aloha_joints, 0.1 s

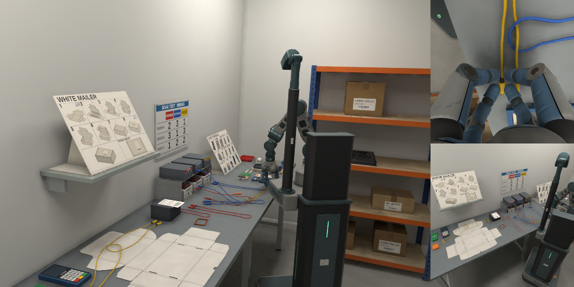R joints 30 -89 16 139 7 25 47, 368 117 33, 8 -6 -99, 98 16 7, 17, tips 0 -18 157, 18 0 157, 0 18 157, -18 0 158. Torso joints 583. Base. Camera -1760 816 731, 97 -15 -20, -15 -99 3
[0.525, -1.545, 0.278, 2.428, 0.114, 0.443, 0.815, 0.11, 0.000, -0.018, 0.157, 0.018, 0.000, 0.157, 0.000, 0.018, 0.157, -0.018, 0.000, 0.158, 0.583, 0.000, 0.000, 0.000]

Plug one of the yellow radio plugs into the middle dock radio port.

[0.569, -1.570, 0.325, 2.401, 0.097, 0.418, 0.806, 0.11, 0.000, -0.018, 0.158, 0.018, 0.000, 0.157, 0.000, 0.018, 0.157, -0.018, 0.000, 0.157, 0.582, 0.000, 0.000, 0.000]
